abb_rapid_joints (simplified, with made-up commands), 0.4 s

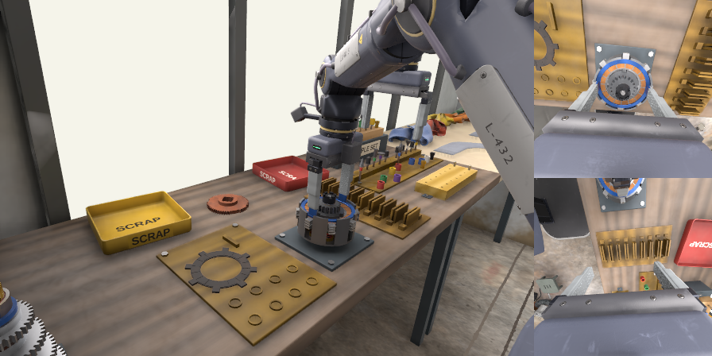R joints -14 25 -6 75 -17 82 -79, 506 -213 216, 0 0 -100, 100 0 0, 110. L joints -29 50 3 71 -21 71 40, 516 -28 106, 1 0 -100, 1 -100 0, 90. Torso joints 430. Base. Camera 167 490 377, 66 -65 -37, -69 -72 4
T_ROB_R: MoveAbsJ [-13.9,25.4,-5.9,75.5,-17.3,82.5,-78.9], v10, fine, tool0;
T_ROB_R: g_MoveTo 110.0;
T_ROB_L: MoveAbsJ [-28.8,49.5,2.7,71.1,-20.5,70.9,39.8], v10, fine, tool0;
T_ROB_L: g_MoveTo 90.0;
Set_torso [429.8];
Set_base [0.0,0.0,0.0];

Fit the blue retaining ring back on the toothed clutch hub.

T_ROB_R: MoveAbsJ [-13.8,25.8,-5.9,74.9,-17.3,82.8,-79.0], v10, fine, tool0;
T_ROB_L: MoveAbsJ [-28.3,51.1,2.4,72.0,-20.8,68.5,39.8], v30, fine, tool0;
Set_torso [428.5];
Set_base [0.0,-0.2,0.0];
